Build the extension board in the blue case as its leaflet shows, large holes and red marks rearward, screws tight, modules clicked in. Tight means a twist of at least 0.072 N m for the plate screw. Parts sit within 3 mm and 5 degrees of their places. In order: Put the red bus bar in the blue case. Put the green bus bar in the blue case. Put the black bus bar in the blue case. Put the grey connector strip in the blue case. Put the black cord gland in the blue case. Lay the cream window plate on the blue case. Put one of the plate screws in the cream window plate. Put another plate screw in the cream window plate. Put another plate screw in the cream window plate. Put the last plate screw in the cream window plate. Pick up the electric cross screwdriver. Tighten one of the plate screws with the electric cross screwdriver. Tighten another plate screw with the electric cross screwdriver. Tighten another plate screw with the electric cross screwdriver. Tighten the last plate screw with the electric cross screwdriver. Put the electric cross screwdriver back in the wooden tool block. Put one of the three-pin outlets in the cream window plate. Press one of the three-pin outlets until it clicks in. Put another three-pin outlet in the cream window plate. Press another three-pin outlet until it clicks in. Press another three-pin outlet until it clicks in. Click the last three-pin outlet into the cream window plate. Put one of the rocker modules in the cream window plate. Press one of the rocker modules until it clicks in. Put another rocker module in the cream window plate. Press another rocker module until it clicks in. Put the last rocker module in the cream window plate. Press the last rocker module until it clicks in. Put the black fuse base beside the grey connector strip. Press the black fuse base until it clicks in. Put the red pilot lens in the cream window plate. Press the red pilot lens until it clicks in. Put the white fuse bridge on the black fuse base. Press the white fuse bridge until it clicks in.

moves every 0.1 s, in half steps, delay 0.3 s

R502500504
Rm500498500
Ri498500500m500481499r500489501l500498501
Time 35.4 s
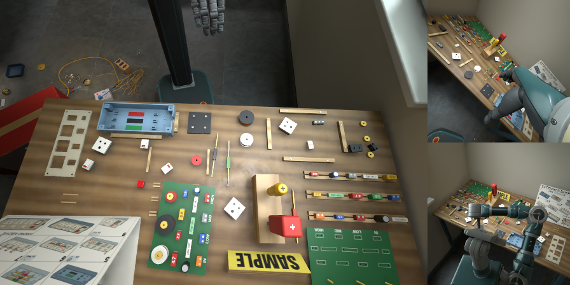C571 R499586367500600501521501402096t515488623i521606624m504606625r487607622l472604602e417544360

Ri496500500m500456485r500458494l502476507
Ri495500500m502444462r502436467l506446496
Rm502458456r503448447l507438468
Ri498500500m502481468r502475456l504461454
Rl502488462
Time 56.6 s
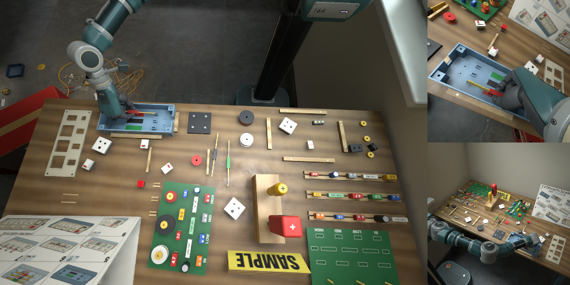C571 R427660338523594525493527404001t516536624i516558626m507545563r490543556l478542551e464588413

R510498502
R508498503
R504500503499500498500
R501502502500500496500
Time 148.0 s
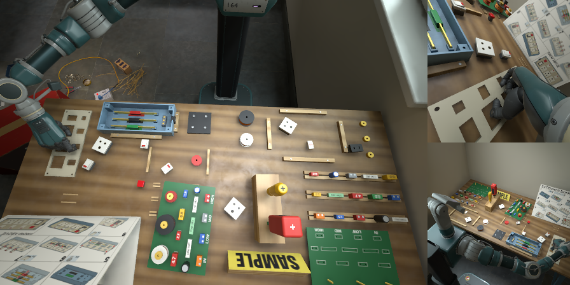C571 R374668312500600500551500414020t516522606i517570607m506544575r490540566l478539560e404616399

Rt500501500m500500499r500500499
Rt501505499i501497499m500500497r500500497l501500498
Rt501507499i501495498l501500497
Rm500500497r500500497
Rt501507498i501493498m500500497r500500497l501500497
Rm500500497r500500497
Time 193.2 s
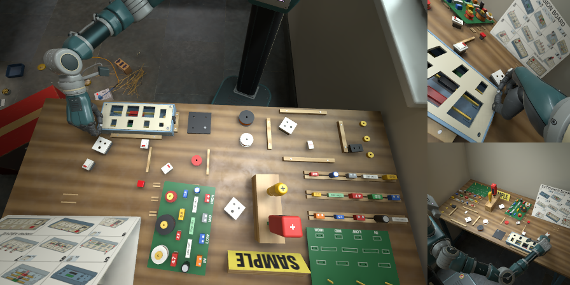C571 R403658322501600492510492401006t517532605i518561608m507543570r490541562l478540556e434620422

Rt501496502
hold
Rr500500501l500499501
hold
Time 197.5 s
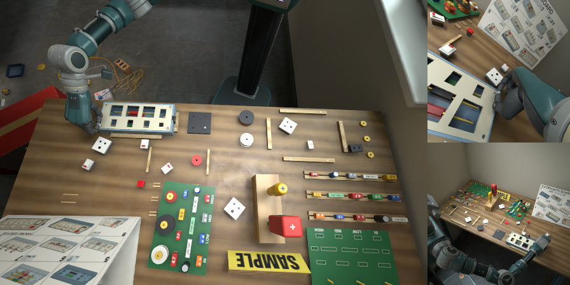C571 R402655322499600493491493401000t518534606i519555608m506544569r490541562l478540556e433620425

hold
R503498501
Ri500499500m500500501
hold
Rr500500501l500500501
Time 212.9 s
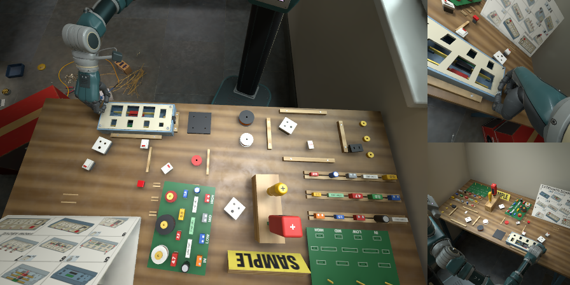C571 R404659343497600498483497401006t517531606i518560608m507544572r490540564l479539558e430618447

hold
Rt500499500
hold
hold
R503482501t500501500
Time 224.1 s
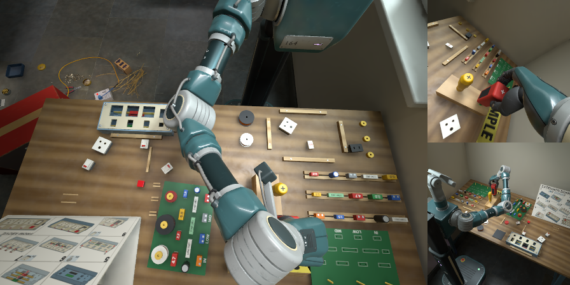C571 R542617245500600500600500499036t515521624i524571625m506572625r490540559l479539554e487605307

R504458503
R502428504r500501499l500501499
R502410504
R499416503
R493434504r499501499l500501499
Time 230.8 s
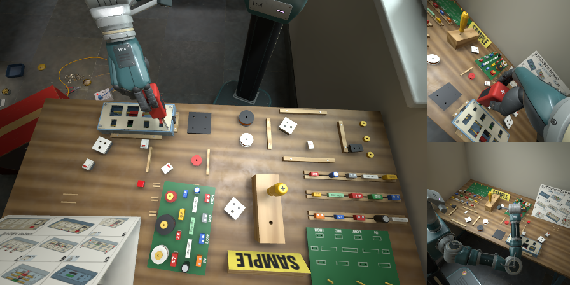C571 R462607321500600498522498403036t516521624i523571625m505571625r490543556l478542551e428603409

R503512501
hold
R503514501
hold
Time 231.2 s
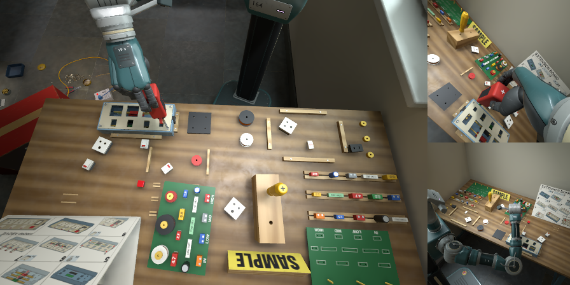C571 R462608321500600498522498403036t514521624i523571625m505571625r490543556l478542551e428603409

hold
hold
hold
hold
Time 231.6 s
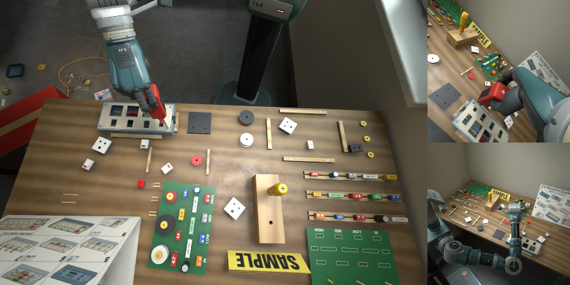C571 R462608321500600498522498403036t514521624i523571625m505571625r490543556l478542551e428603409

hold
hold
R504514503
hold
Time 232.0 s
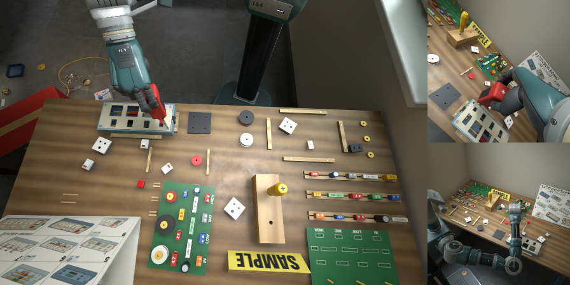C571 R462608321500600498522498403036t514521624i523571625m505571625r490543556l478542551e428603409

hold
hold
hold
R503512501
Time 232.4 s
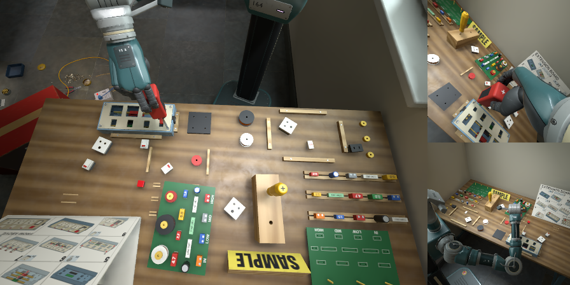C571 R462608321500600498522498403036t514521624i523571625m505571625r490543556l478542551e428603409

hold
hold
hold
R504512503
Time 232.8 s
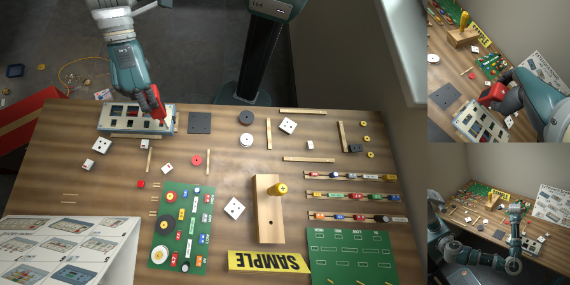C571 R462608321500600498522498403036t514521624i523571625m505571625r490543556l478542551e428603409

hold
hold
R503514501
hold
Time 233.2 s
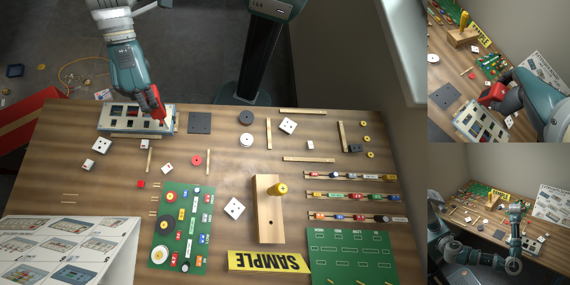C571 R462608321500600498522498403036t514521624i523571625m505571625r490543556l478542551e428603409

hold
hold
hold
hold
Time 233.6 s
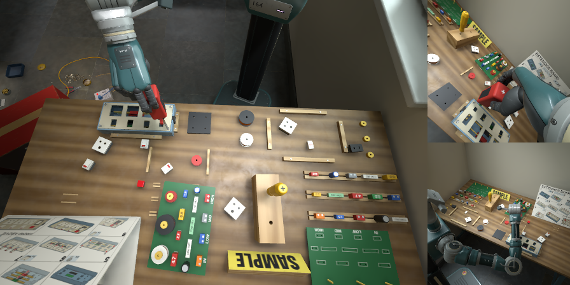C571 R462608321500600498522498403036t514521624i523571625m505571625r490543556l478542551e428603409

hold
Rt509539485m500479492
Rt516540486i498483495m499478492
Rt522540485i498485495m498477491
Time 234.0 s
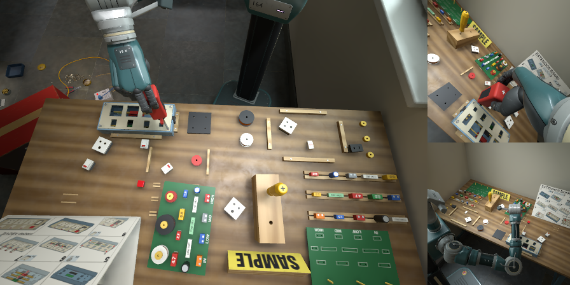C571 R462609321500600498523498403035t507521624i523569625m506573625r490543556l478542551e428603409

Rt527540486i498487496
R496510502503506501500t529541485
hold
R498508501503502501500t531539486i497488496m497480493
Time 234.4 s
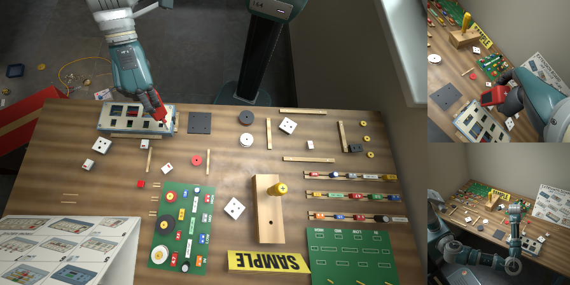C571 R463609321501600498525498403032t498522622i524565624m508573625r490543556l478542551e428604409

R498504501503484501500t530531491i498492498m497483495
R500502500504466503500t527525494i498495498m497486496
R502500499504456503500t523521496i498495499m497487497
R504500498501452502500t519518497i498495499m497489497
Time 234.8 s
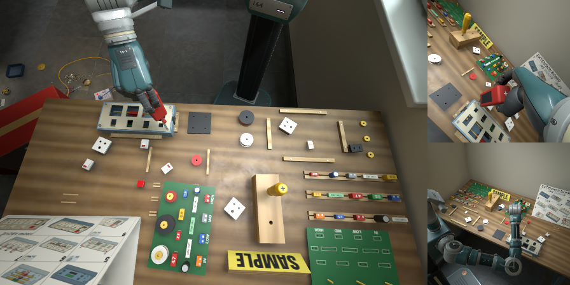C571 R462609321501600498528497404033t500521622i524566624m508573625r490543556l478542551e428604409

R506500499500452500500t515517497i498495499m498491498
R509498500500456500500t511515498m499492498
R506496499501468502500t508514498i499494499
R504494500501482502500t505513498m500495499
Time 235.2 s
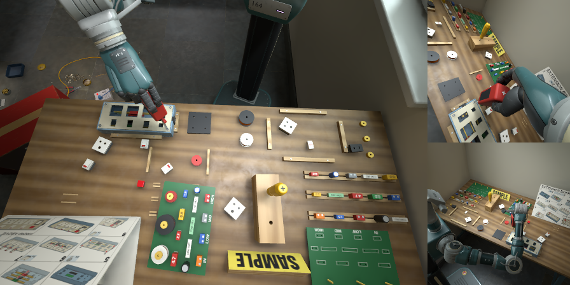C571 R461608321501600498559498419037t512519624i523570625m506572625r490543556l478542551e429604405

R504494503500494500500t502513498i500494499m500496499
R504492503t501512498
R503492501500504500500t500512498
R503490501500506500500
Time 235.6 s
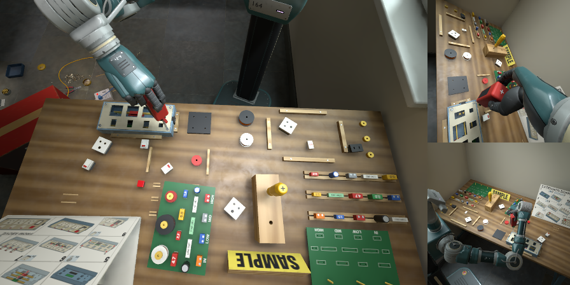C571 R462608320501600499574499433037t520519625i523572626m505570625r490543556l478542551e431604401

Rt499511498m500496499
hold
Rt499511498
Rt499511498
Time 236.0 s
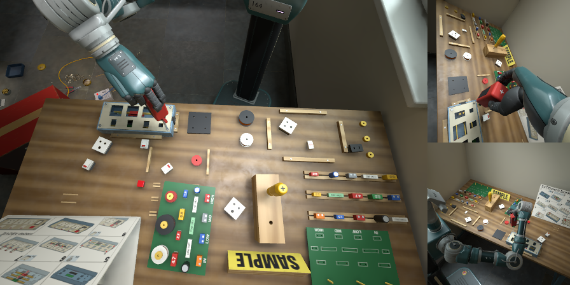C571 R462607320501600499573499431038t519519625i523572626m506571625r490543556l478542551e431603401

hold
hold
R503496501500506500500
R503496501500512500500t499511498
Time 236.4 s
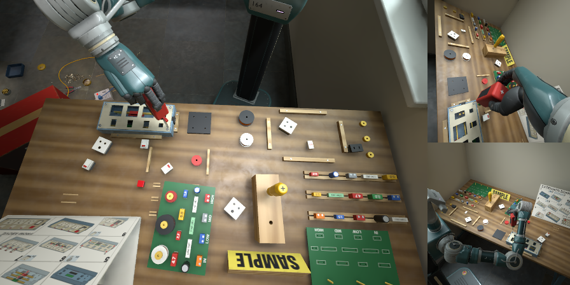C571 R462607320501600499572499431038t517519625i523572626m506571626r490543556l478542551e431603401

hold
hold
hold
R504498503500494500500
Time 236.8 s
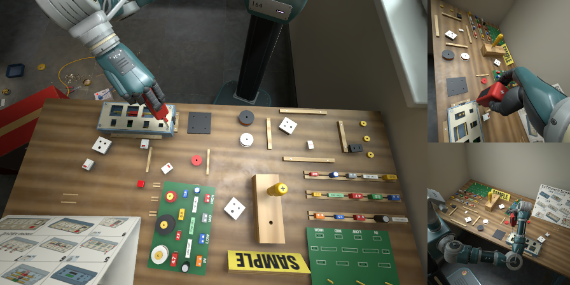C571 R462607320501600499569499428038t517519625i523572626m506571626r490543556l478542551e430603402

R504496503498490501500
Rt499510498
R503496501500502500500
R503498501500510500500
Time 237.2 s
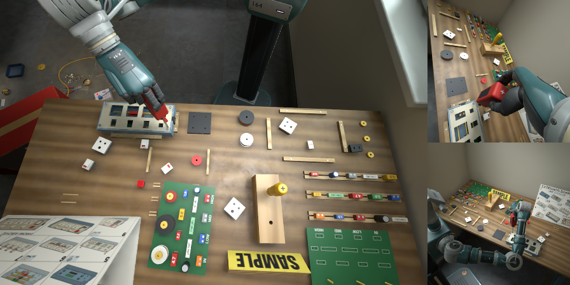C571 R462607320501600499571498429038t516519624i523572626m506571626r490543556l478542551e430603402

R501498502500514500500
R501496502501514502500
hold
R504496500500498500500
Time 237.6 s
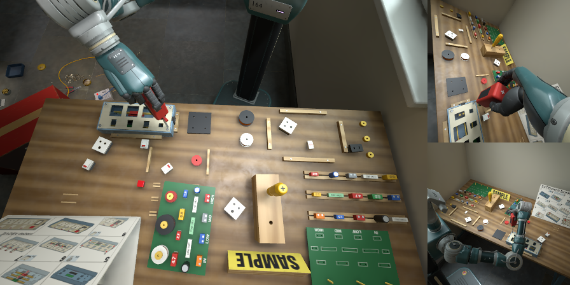C571 R462607320501600499569498427038t515518624i523571626m506571626r490543556l478542551e430604403

R504498500500490500500
hold
hold
hold
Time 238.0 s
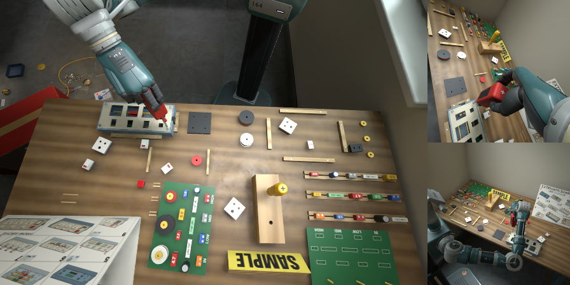C571 R462607320501600499566499425038t515518624i523571626m506571626r490543556l478542551e430603402

R504496503500492500500
R504496503500486500500
R504496503500492500500
R503496501500504500500
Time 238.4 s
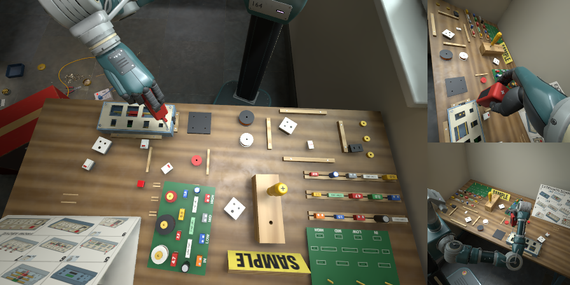C571 R462607320501600499569499427038t515518624i523571626m506571626r490543556l478542551e430603402

R503496501500512500500
R503498501500516500500
R501498502500516500500
R502498504500510500500
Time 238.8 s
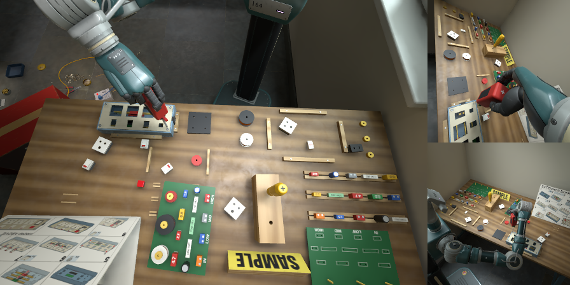C571 R462607320501600499570499428038t515518624i523571626m506571626r490543556l478542551e430603402

R503496501498498501500
R504496500498488501500
R504496500500490500500
hold
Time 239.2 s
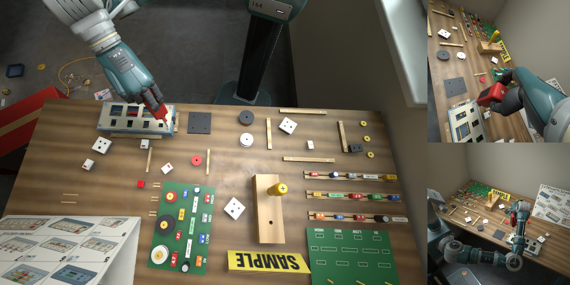C571 R462607321501600499564499423038t515518624i523571626m506571626r490543556l478542551e430604403

hold
R504498503500490500500
R505498502501484502500
hold
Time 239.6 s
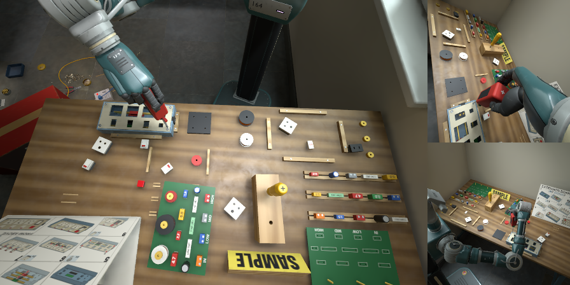C571 R462607320501600499568498427038t515518624i523571626m506571626r490543556l478542551e430604402

R503496501500504500500
R502496504500516500500
R501496502500520500500
R503496501500518500500
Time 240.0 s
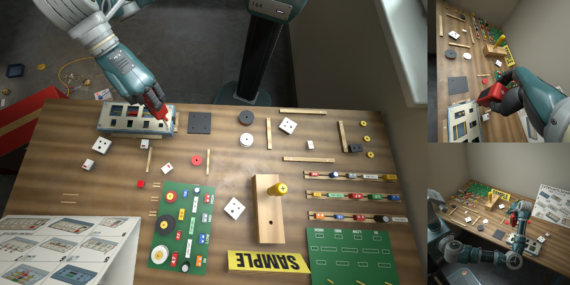C571 R462607320501600500573499432038t515518624i523571626m506571626r490543556l478542551e431603401

R503496501500512500500
R503498501498498501500
R503498501498486501500
R505498502500488500500
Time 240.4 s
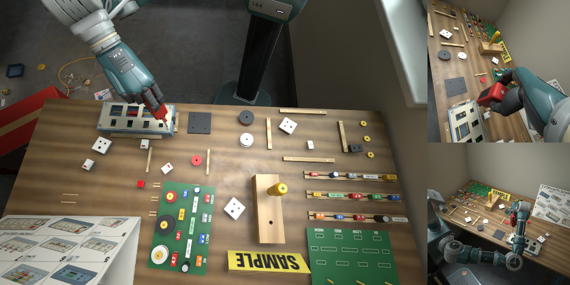C571 R462607320501600500563499423038t515518624i523571626m506571626r490543556l478542551e430603403

hold
R504496503
hold
R503496501500498500500
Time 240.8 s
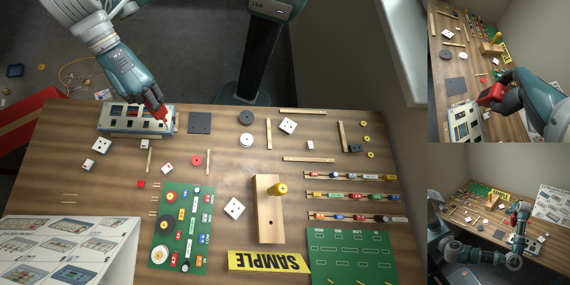C571 R462607320501600499568499427038t515518624i523571626m506571626r490543556l478542551e430604402

R503496501500488500500
R505496502500480500500
R504496500500490500500
R503496501500506500500
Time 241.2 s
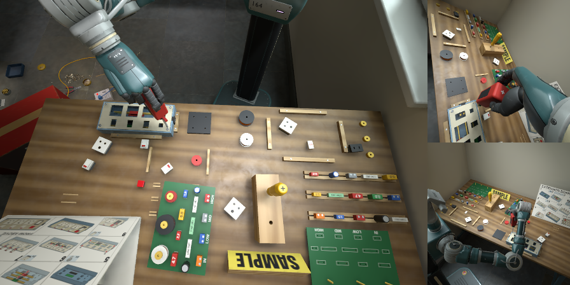C571 R462607320501600499571499429038t515518624i523571626m506571626r490543556l478542551e431604402

R501496502500518500500e492492515
R502498504498524501500
R501496502498522501500
R503498501500514500500
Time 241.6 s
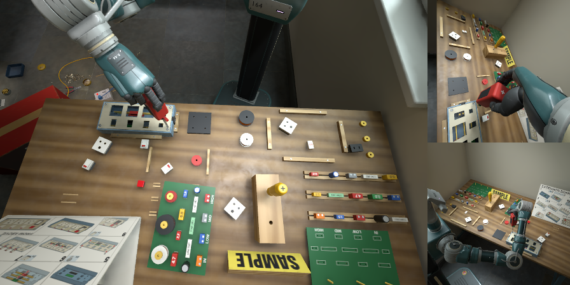C571 R462607320502600499572498430038t515518624i523571626m506571626r490543556l478542551e430603402

R503498501501498502500
R505498502501484502500
R505496502500484500500i500495499m500495498
hold
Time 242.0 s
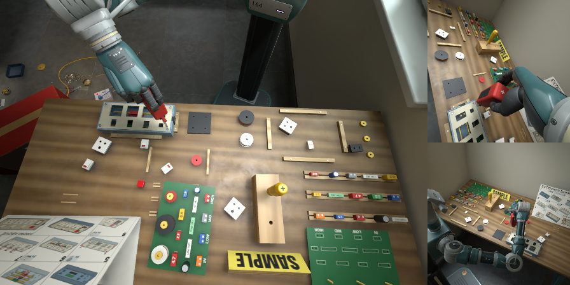C571 R462607320501600499563499423038t515518624i523571626m506571626r490543556l478542551e429603404

R503496501
hold
R503496501500498500500
R505496502500488500500
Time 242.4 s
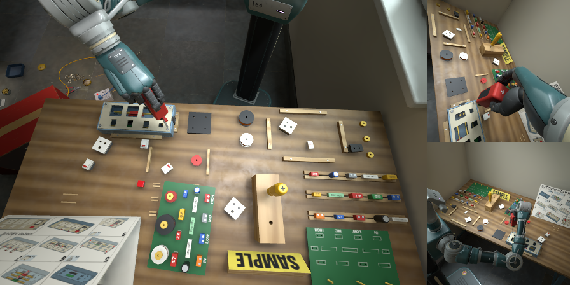C571 R462607320501600499569499427038t515518624i524571626m506571625r490543556l478542551e430603403

R505496502500480500500
R503498501500488500500
R503498501500506500500
R501496502500520500500
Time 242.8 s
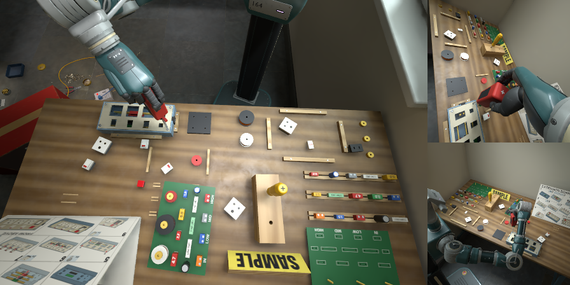C571 R462607320501600499574498433038t515518624i524571626m506571625r490543556l478542551e431603401

R501496502500526500500
R501496502500524500500
R503498501498516501500
R504496503499498503500
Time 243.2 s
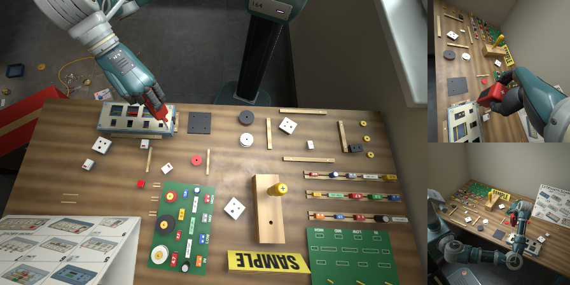C571 R462607320502600499569498427038t515518624i524571626m506571625r490543556l478542551e430603403

R505496502501482502500
R504496500500484500500
hold
R504496503500498500500
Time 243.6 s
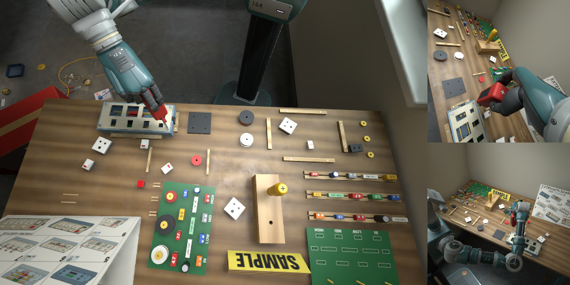C571 R462607320501600499566499425038t515518624i524571626m506571625r490543556l478542551e430603403

hold
hold
R503498501
hold
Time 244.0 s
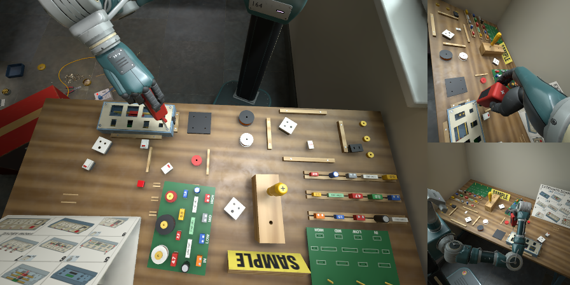C571 R462607320501600499569499427038t515518624i524571626m506571625r490543556l478542551e430603402

hold
R503498501
hold
hold
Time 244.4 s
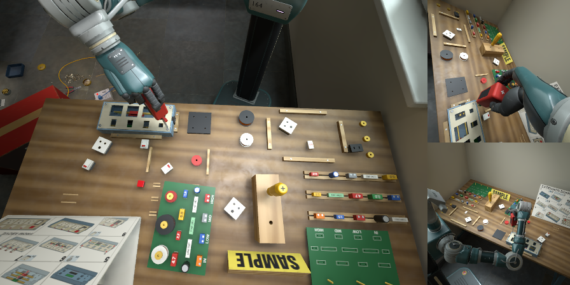C571 R462607320501600499569499427038t515518624i524571626m506571625r490543556l478542551e430603402

R503496501
hold
R503496501500492500500
R505496502500480500500
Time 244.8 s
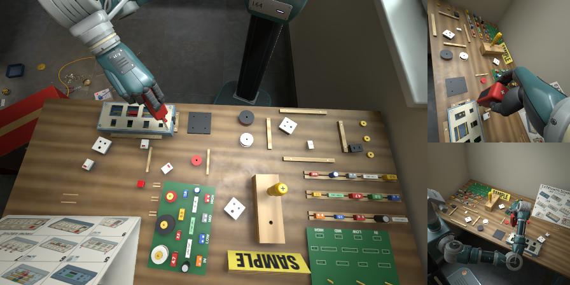C571 R462607320501600499569499427038t515518624i524571626m506571625r490543556l478542551e430603402

R505496502500480500500
R503496501500496500500
R501498502500516500500
R502498504500528500500
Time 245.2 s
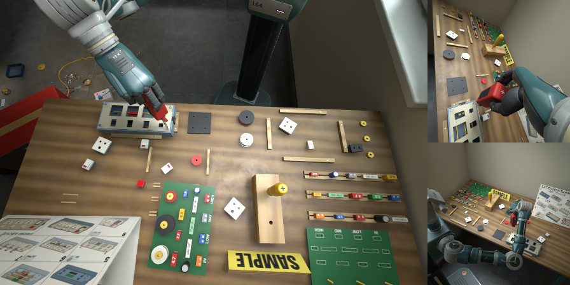C571 R462607320501600499576498434038t515518624i524571626m506571625r490543556l478542551e431603401

R501496502500530500500
R501496502498524501500
R503496501498508501500
R505496502500486500500
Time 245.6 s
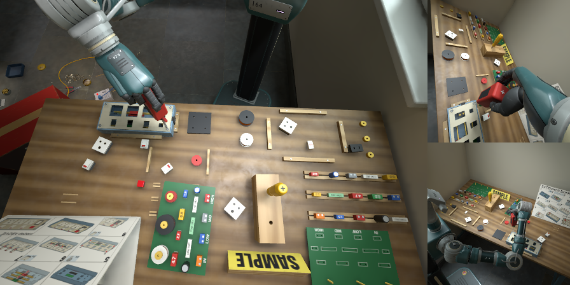C571 R462607320501600499566499425038t515518624i524571626m506571625r490543556l478542551e430603403

R504496500500478500500
hold
hold
hold
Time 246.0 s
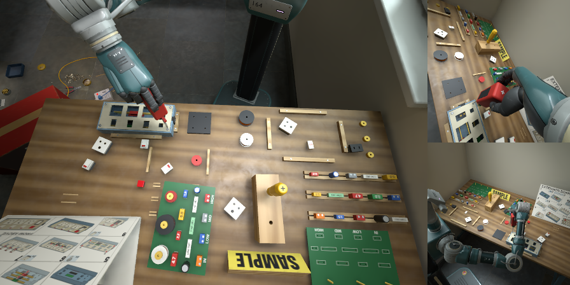C571 R462607320501600499567498426038t515518624i524571626m506571625r490543556l478542551e430603403

hold
hold
R505498502501484502500
R505498502501472502500
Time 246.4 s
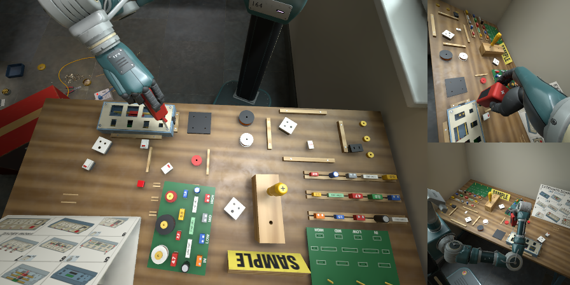C571 R462607320501600499568498427038t515518624i524571626m506571625r490543556l478542551e430603403

R504498500500484500500
R503496501500508500500
R500496504500526500500t502511499
R499496503500534500500
